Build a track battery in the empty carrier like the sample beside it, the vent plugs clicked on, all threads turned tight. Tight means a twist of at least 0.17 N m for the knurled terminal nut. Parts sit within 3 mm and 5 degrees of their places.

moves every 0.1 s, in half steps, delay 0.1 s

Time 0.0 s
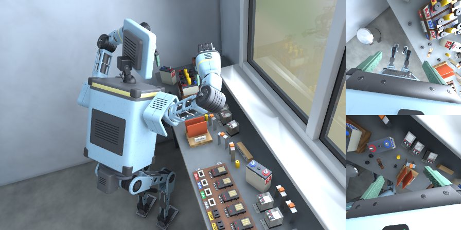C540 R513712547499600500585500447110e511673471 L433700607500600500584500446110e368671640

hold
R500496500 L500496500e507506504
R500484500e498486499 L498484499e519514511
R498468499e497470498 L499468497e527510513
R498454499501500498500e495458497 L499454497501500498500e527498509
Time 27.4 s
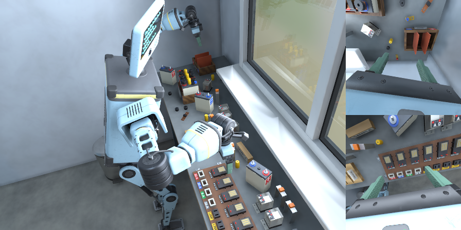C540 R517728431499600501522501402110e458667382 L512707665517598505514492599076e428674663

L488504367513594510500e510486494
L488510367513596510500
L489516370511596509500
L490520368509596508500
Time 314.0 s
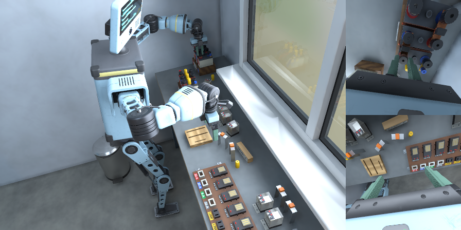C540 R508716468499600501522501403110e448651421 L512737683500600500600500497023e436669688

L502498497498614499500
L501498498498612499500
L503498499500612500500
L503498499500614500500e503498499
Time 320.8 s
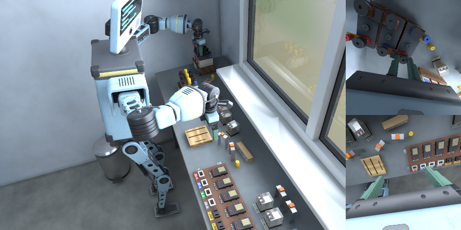C540 R508716468499600501522501403110e448651420 L512737683499600499538500407023e436670688

L501500498500502500500
hold
hold
hold
L505486496
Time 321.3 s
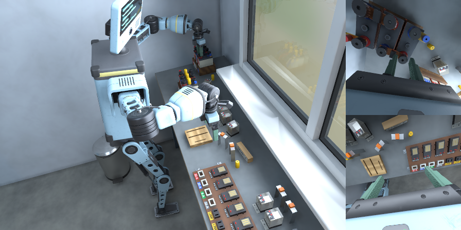C540 R508716468499600501522501403110e448651420 L512737682499600499537500407031e436670688

L512476484500498500500
L529478457500496500500
L544494431500494500500
L555530412500494500500
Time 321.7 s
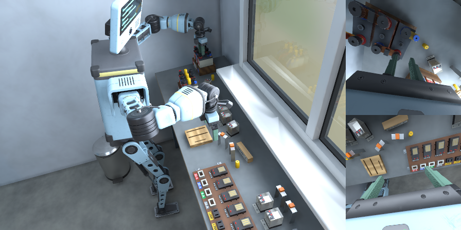C540 R508716468499600501522501403110e448651421 L517733674500600499539500408031e442669684

L558566411500492500500e567524444
L550594425500492500500
L538600441501494498500
L521586463500494500500
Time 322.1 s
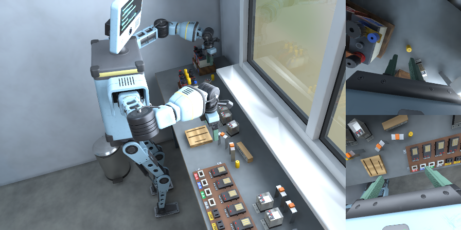C540 R509716468499600501522501403110e448650421 L528751657499600500544500410031e455677672

L513556482
L505526496499498497500
hold
L499500502
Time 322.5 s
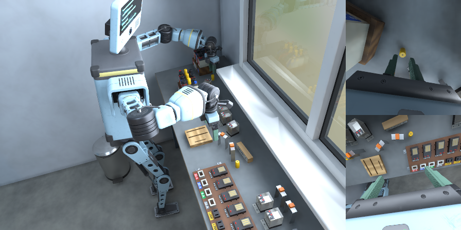C540 R509716468499600501522501403110e448650421 L529758655500600499546499411031e457682669

hold
hold
L500508500
L499516502
L501530503
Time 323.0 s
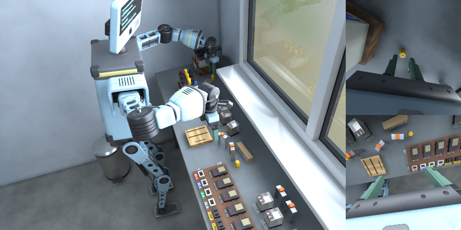C540 R508716468499600501522501403110e448650421 L529760655500600499546499411031e457682669

L501540503
L500542500
L500536500
L498526499
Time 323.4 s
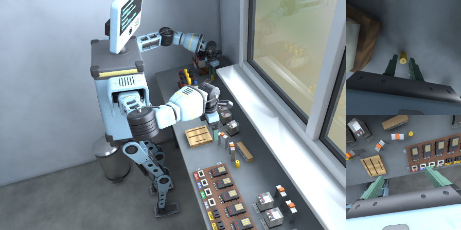C540 R509716468499600501522501403110e448650421 L529768655500600499546499411031e458687667

L500518500
hold
L500502500
hold
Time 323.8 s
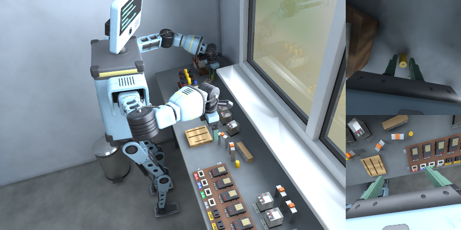C540 R509716468499600501522501403110e448650421 L529771655500600499546499411031e458689666

L499500502502500501469
L500500500
hold
hold
hold
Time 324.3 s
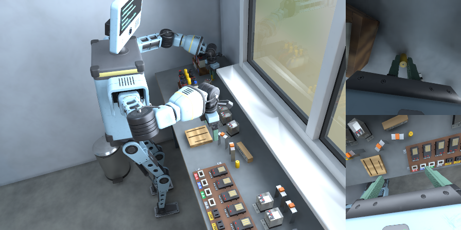C540 R508716468499600501522501403110e448650421 L529771655499600500546500411020e458689666

hold
L500482500
L501460503500498500500
L499424506500496500500
L496394511499492502500
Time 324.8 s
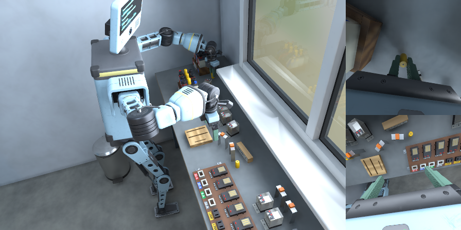C540 R509716468499600501522501403110e448650421 L529762656500600500547500412020e457684669

L493374524500490500500e482430527
L489374535500490500500e478430527
L483382557499490502500
L477396577499488502500
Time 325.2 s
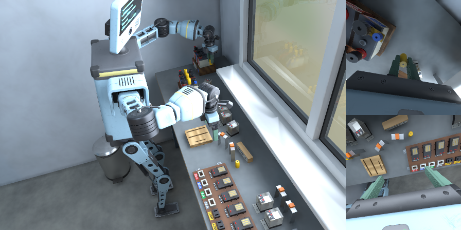C540 R508716468499600501522501403110e448650421 L527735664500600500553500415020e452670675

L472418597500488500500
L469444611500490500500
L467472624500488500500
L466498625502488501500
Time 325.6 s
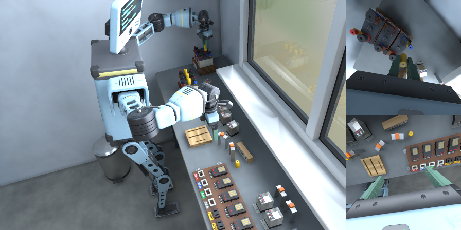C540 R508716468499600501522501403110e448651421 L522722684500600499560500420020e445666680

L467526619502490501500
L470544605500490500500
L481544574501492498500
L490534542
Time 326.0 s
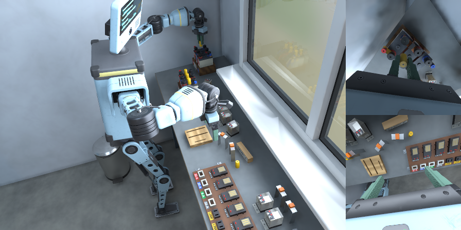C540 R509716468499600501522501403110e448651421 L515730709500600499566499425020e442671683

L496518519502498501500
hold
L501502498500500500500
hold
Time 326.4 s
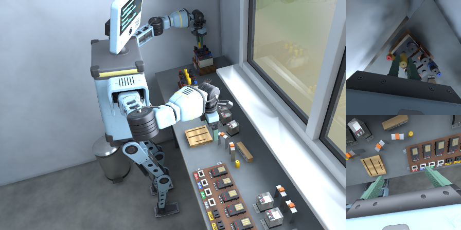C540 R509716468499600501522501403110e448651421 L514732711499600500567500426020e443673683

hold
hold
L500502500
L500506500
L500512500
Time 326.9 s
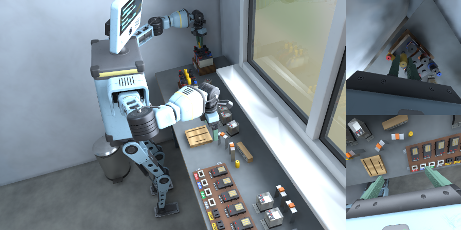C540 R509716468499600501522501403110e448651421 L514732711500600500567500426020e443673683

L500518500501500498500
L501520498
L500518500
L500518500
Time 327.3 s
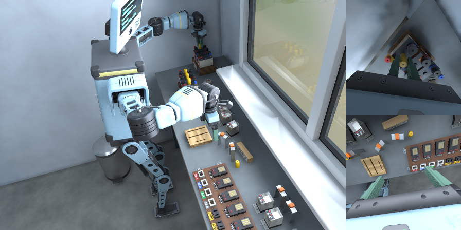C540 R508716468499600501522501403110e448651421 L514736711500600500567500426020e442674684

L500518500
L500518500
L500522500
L500524500
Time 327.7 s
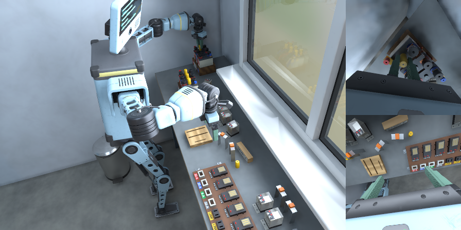C540 R508716468499600501522501403110e448650421 L514738711501600500567500426020e443676683

L500524500
L500526500
hold
hold
L500512500
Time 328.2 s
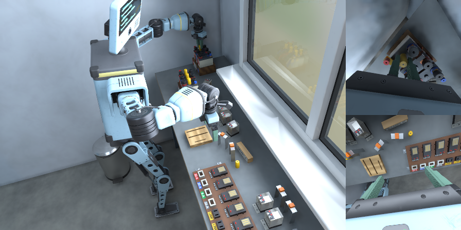C540 R508717468499600501522502403110e448650421 L514738711501600500567499426019e443676683

L500498500
L501496498
hold
hold
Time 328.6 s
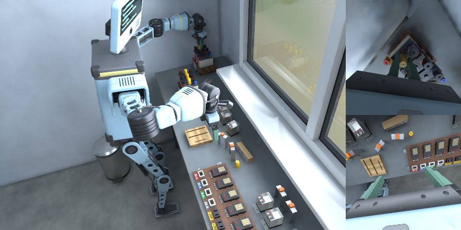C540 R509716468499600501522501403110e448651420 L514738711500600500567500426019e442675684

hold
hold
L501496498500500500510
L501496498500500500509
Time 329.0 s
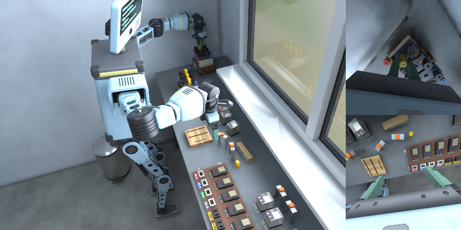C540 R509716468499600501522501403110e448651420 L514738711500600500567500426020e443675683

hold
L497504501
hold
hold
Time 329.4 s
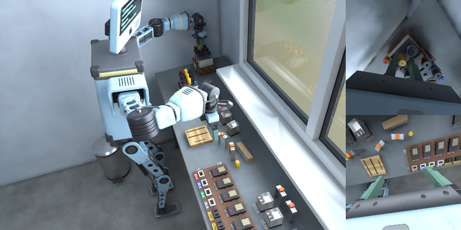C540 R509716468499600501522501403110e448651420 L514738711500600500567500426028e443675683

hold
L500486500
L499468497500500500503
L499442486e490464506
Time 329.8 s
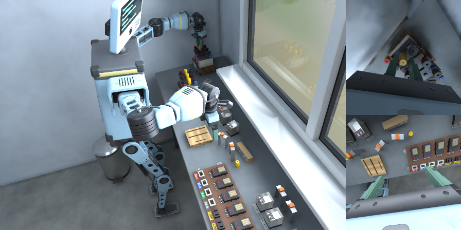C540 R509716468499600501522501403110e448651420 L514734711500600500567500426028e442673684

L497426469
L499424437
L497436408
L496454390
